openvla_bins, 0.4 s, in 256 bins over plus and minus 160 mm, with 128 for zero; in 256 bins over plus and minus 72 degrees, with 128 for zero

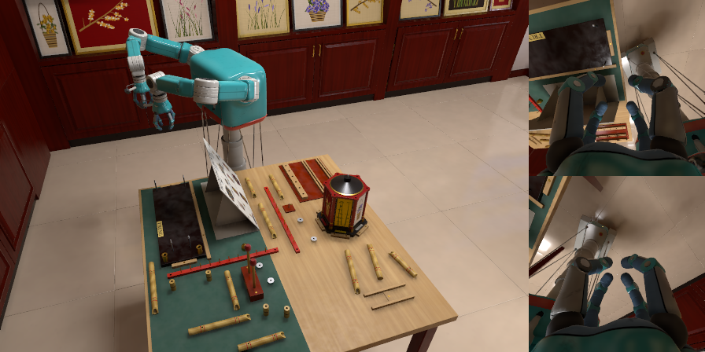R -604 -362 1929, 2 80 59, -25 -57 78, 21, tips 0 -17 123, 17 0 123, 0 17 123, -17 0 123. L -455 -234 1751, 2 81 59, -79 -34 50, 46, tips 0 30 124, 30 0 123, 0 -30 123, -30 0 123. Base. Camera 1178, -2 -80 -59

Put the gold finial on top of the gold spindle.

128 128 128 128 128 128 44 128 128 128 128 128 128 128 128 128 128 128 128 128 128 128 128 128 128 93 128 128 128 128 128 128 128 128 128 128 128 128 174 128 129
